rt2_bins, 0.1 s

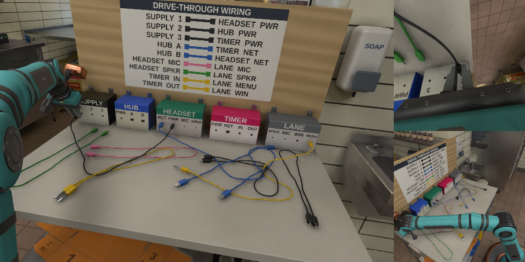R 951 115 55, 48 -13 -87, 27 96 0, 12. Base. Camera -28 -227 490, 88 -14 -46, -12 -99 6

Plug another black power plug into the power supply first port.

0 129 128 128 128 128 128 255 128 128 128
